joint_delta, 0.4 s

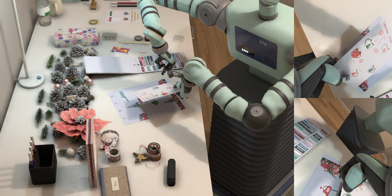R joints 19 89 -10 138 133 -101 -52, 313 -309 90, 26 -23 -94, -68 65 -35, 0, tips 18 37 68, 13 47 106, 5 37 63. L joints 81 11 -66 98 -134 90 -37, 342 -204 80, -29 -85 -45, -11 -44 89, 0, tips 13 -34 104, 18 -40 105, 4 -42 104. Torso joints 154. Camera 1504 784 1300, -55 -54 -64, -70 71 0

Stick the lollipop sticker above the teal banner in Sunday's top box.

R675455401349602403475500t500500500i501494498m500500500 L517440541364563506420500t507466478i496527482m500510494 T498
